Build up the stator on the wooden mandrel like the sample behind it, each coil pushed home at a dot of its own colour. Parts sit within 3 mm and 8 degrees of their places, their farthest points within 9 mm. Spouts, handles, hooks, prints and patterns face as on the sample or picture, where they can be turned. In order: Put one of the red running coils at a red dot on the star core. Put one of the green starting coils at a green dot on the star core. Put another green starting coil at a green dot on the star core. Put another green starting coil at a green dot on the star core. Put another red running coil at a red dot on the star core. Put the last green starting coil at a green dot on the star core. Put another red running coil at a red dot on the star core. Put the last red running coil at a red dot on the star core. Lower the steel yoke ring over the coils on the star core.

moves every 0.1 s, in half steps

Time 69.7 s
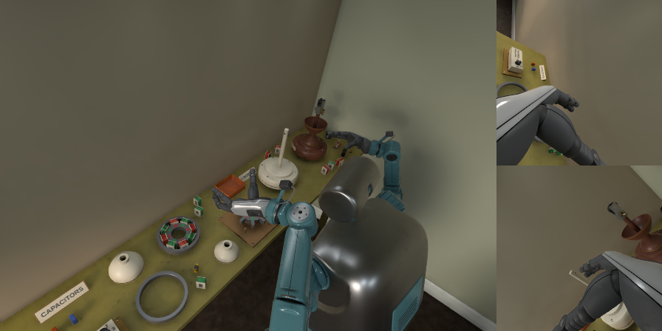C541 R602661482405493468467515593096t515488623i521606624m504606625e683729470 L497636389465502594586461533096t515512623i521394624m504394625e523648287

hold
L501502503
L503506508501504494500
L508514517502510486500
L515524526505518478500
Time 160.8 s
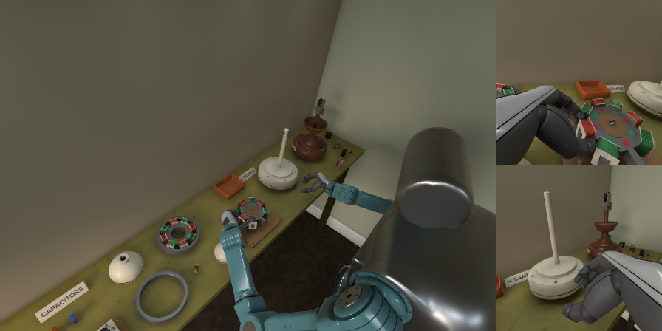C541 R579715470433569526525488596040t515519624i521575625m504574625e674697419 L507725427553565555573497432039t515482624i521429625m504427625e521697315

R587498561498526504500e549476497 L479470484i502488500
R586498563498526504500e545474496 L479468482t500498500
R586498563498526506500e541474496 L483466484i500502500
R587500561498524506500e537476494 L488472486i499505500
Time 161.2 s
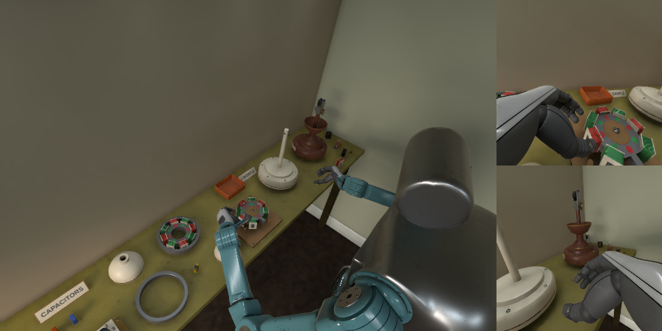C541 R597714484436568537542491590040t515519624i521575625m504574625e684692418 L503718424553565555573497432043t515482624i522421625m504426625e517695312

R584504563498524504500e532480492 L492480492i499506500
R584508563498526504500e526484491 L495490496
R585510561500526504500e521486492
R585514561498524504500e518488495
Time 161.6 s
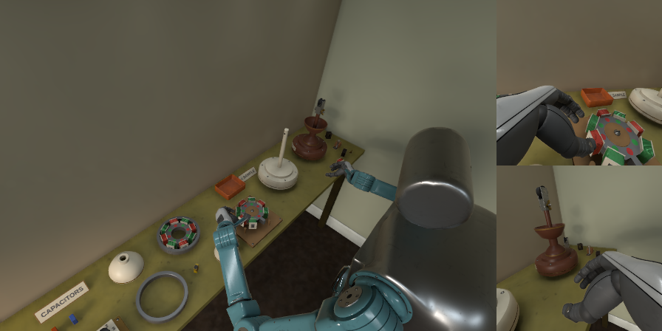C541 R615716498441566547558493581040t515519624i521575625m504574625e690688417 L502716423553565555573497432040t515481624i521426625m504426625e516694311

R586514563498524504500e512492497
R586514563498526504500e507494499
R585512561498526504500e503494503
R584512563498526504500e501494507
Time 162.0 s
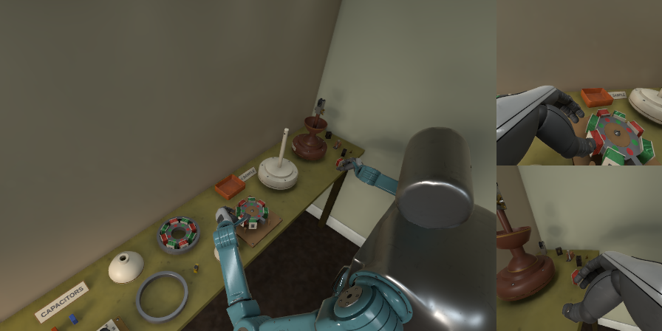C541 R634719512449565556572497570040t515519624i521575625m504574625e692686417 L502716423553565555573497432040t515481624i521426625m504426625e516694311

R582512562498524504500e497496512
R574510556498522504500e496498514
R562510544499518502500e494498513
R545508532499514502500e495498511
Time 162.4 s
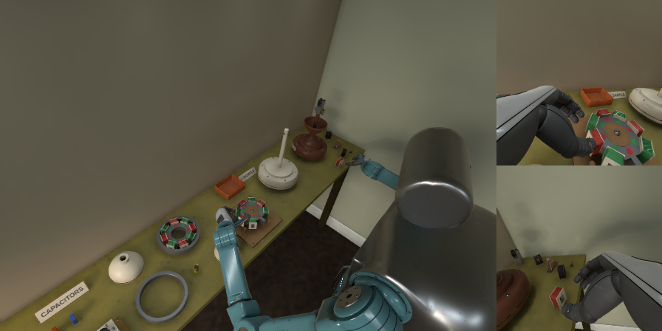C541 R649721523456565562581499559040t515519624i521575625m504574625e692685419 L502716423553565555573497432040t515481624i521426625m504426625e516694311

R532504522501510503500
R517502512
hold
hold
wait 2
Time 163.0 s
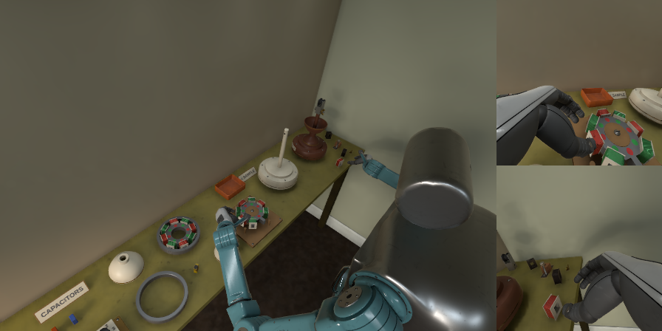C541 R652721525457564564583500556040t515519624i521575625m504574625e691685420 L502716423553565555573497432040t515481624i521426625m504426625e516694311

hold
R498500499 L502498501
R499500497 L504498500
R499500497
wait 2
